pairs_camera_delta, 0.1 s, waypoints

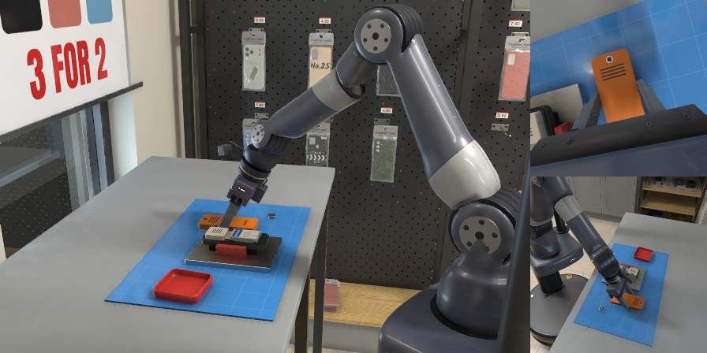R -84 98 1249, -44 82 37, 20 -31 93, 57. Camera 518, 0 -95 -32

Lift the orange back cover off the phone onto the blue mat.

position x=+0 y=+1 z=+0 grip=+11
